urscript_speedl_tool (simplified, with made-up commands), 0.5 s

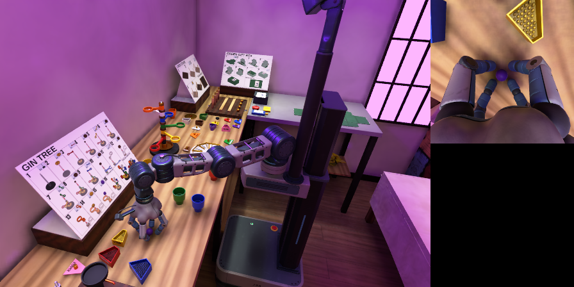R -217 782 655, 0 100 0, 6 0 100, 42, tips 0 -31 158, 30 0 158, 0 30 158, -31 0 158. Base. Camera 802, 2 51 86, 100 -4 0

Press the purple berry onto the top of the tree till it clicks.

speedl(in_tool([0.000, 0.000, 0.000, 0.00, 0.00, 0.00]), a=5)
rq_move(228)
set_thumb([0.000, 0.025, -0.001])
set_index([-0.024, 0.000, -0.001])
set_middle([0.000, -0.025, 0.000])
set_ring([0.025, 0.000, 0.000])
set_base([0.000, 0.000, 0.000])
